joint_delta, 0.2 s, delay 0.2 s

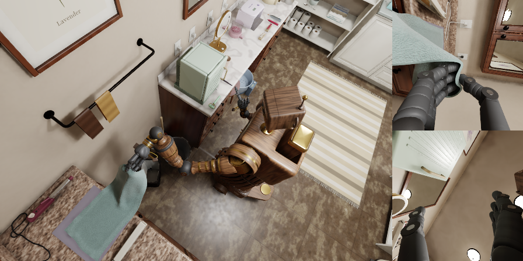R joints -39 16 136 13 58 -46, 314 -254 932, 44 9 90, -75 58 31, 126, tips 0 -75 145, 23 74 147, 0 74 147, -23 74 147. L joints 52 30 96 -54 -102 -146, 541 646 1070, -1 98 -18, 0 18 98, 3, tips 0 9 144, 23 -8 146, 0 -11 147, -23 -8 146. Torso joints 495. Camera 197 712 2105, 16 -40 -90, -82 -56 10

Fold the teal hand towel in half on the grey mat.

Rt500500500i500500500m500500500r500500500 L500500499500499500497t500499500i500500500m500502499r500501500
